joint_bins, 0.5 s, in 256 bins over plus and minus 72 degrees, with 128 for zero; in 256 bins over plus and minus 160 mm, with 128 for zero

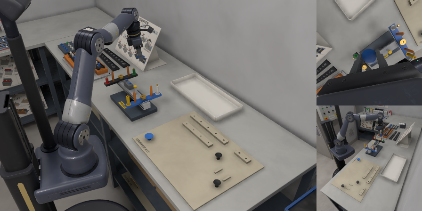R joints -49 40 45 -7 90 54, 458 407 270, 16 -2 -99, -10 -100 0, 39. Torso joints 486. Camera 144 -961 972, 23 77 -59, 95 -30 -3

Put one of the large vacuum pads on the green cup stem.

116 150 103 127 133 139 68 128
